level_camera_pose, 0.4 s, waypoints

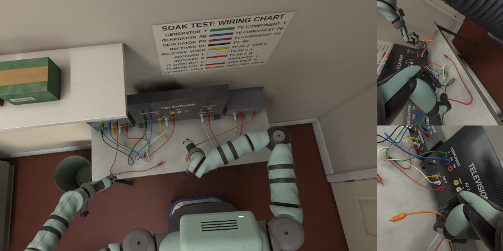R 16 1078 208, 18 98 10, -49 0 87, 0, tips 12 35 91, 16 42 92, 6 37 56. L -348 1096 76, -16 92 37, -92 0 -40, 8, tips 15 -25 91, 15 -54 92, 5 -37 62. Base. Camera 1218, 0 96 28, 100 0 0
R504769302518598510451500587000t500500500i500500500m500500500 L413774269484592537408500460008t500500500i500500500m500500500 B500500500

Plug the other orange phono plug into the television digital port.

R504769302518598510452500588000t503505497i501496497
